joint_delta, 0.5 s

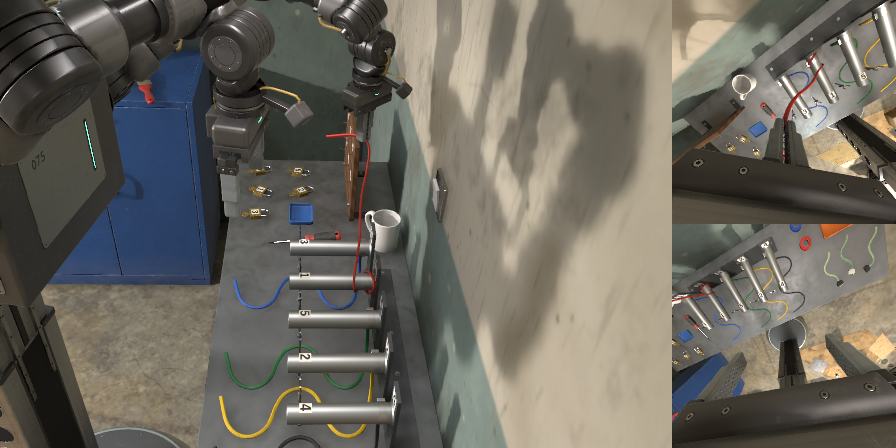R joints 140 7 -104 92 -82 50 172, 454 -66 621, 0 0 -100, 0 -100 0, 110. L joints 127 38 -138 81 -72 31 -89, 573 430 438, 0 1 -100, -58 -82 -1, 4. Torso joints 924. Camera 677 -771 1133, -10 78 -62, 98 17 5

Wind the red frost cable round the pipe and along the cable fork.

R499501501503501498503500 L446638513521503397239496 T501
